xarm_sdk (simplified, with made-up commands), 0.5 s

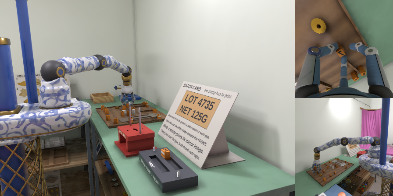R 539 495 40, 2 17 -98, 92 38 9, 34, tips 0 -25 146, 22 13 147, -22 13 146. Base. Camera 110 -1297 422, 31 93 -18, 95 -32 -3
arm.set_servo_cartesian([539.1, 494.9, 39.6, 174.9, -8.8, 113.4])
arm.set_gripper_position(205)
arm.move_thumb(0.0, -25.2, 146.3)
arm.move_index(21.5, 12.7, 147.1)
arm.move_middle(-22.0, 12.5, 146.3)
base.move(0.0, 0.0, 0.0)

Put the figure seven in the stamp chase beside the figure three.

arm.set_servo_cartesian([539.2, 494.9, 39.4, 174.8, -8.8, 113.4])
arm.set_gripper_position(47)
arm.move_thumb(0.0, -11.7, 146.3)
arm.move_index(8.9, 5.0, 146.6)
arm.move_middle(-10.1, 5.5, 146.4)
base.move(-0.1, -0.2, 0.0)
